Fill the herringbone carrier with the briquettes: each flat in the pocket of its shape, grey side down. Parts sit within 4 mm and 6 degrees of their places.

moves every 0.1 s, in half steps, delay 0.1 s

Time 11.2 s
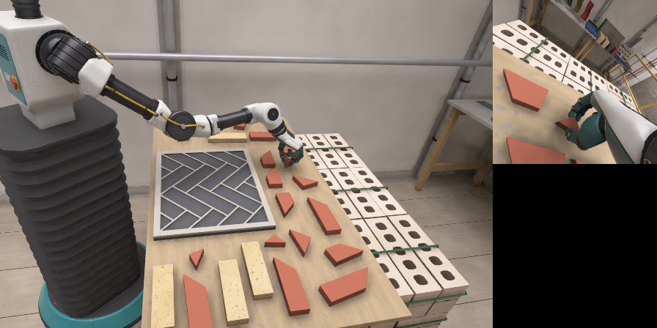C535 R558665511500600500600500500019t515529624i524562625m506563625r490540561l479540555e457623482

R456444503502484500500
R432456503500474500500m499489495r500501497l500501498
R413472508498466500500
R407486509500462502500
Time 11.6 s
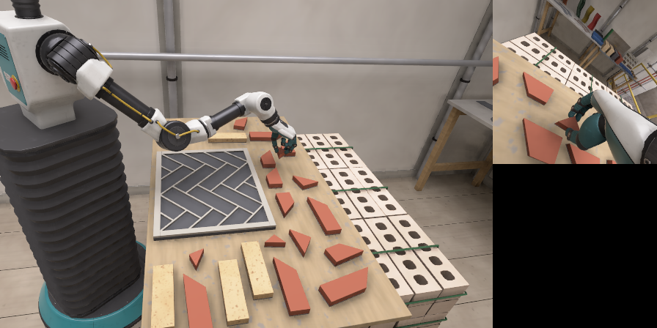C535 R548657512501600500599499513018t515529624i524562625m506563625r491540558l479541553e455627473

R401494511500462502500t502520494r499501499l500501498
R401496509500462502500
R401498509500462502500
R403498509502460502500m500490496r500502499
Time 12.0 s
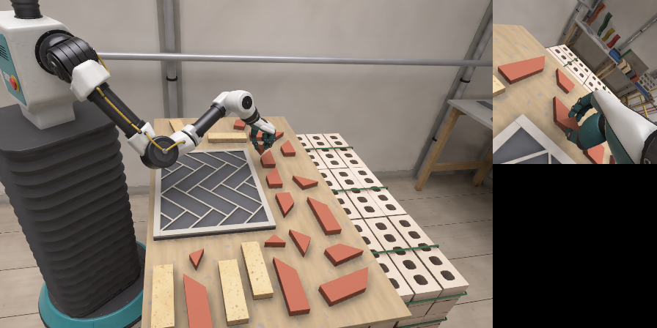C535 R526656513501600500590499543018t515529624i524562625m505562625r490541557l478542551e446634452

R403498511502460502500
R403500511500462502500
R407502511500464502500
R415504510502466502500
